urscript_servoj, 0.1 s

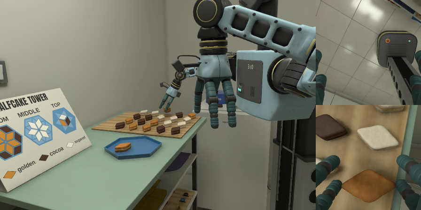R joints 83 118 -97 97 -85 47 -96, 335 -658 73, 46 -14 -87, -30 -96 0, 70, tips 19 -43 131, 19 43 131, -19 45 131, -19 -44 131. L joints 117 80 -87 118 -71 113 -48, 360 336 271, 0 0 -100, 0 -100 0, 112, tips 19 66 131, 19 -66 131, -19 -66 131, -19 66 131. Torso joints 727. Base. Camera 545 885 419, -11 -97 -21, -99 12 -4
servoj([1.4455, 2.0553, -1.7012, 1.6860, -1.4836, 0.8188, -1.6748]) # right
rq_move(96) # right
set_thumb([0.019, -0.043, 0.131]) # right
set_index([0.019, 0.043, 0.131]) # right
set_middle([-0.019, 0.045, 0.131]) # right
set_ring([-0.019, -0.044, 0.131]) # right
servoj([2.0368, 1.4027, -1.5248, 2.0660, -1.2435, 1.9721, -0.8379]) # left
rq_move(0) # left
set_thumb([0.019, 0.066, 0.131]) # left
set_index([0.019, -0.066, 0.131]) # left
set_middle([-0.019, -0.066, 0.131]) # left
set_ring([-0.019, 0.066, 0.131]) # left
set_torso([0.727])
set_base([0.000, 0.000, 0.0000])

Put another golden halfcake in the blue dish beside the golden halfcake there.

servoj([1.4418, 2.0526, -1.6743, 1.7215, -1.4885, 0.8422, -1.6735]) # right
set_middle([-0.019, 0.040, 0.132]) # right
set_ring([-0.019, -0.039, 0.131]) # right
set_base([0.000, 0.000, -0.0001])
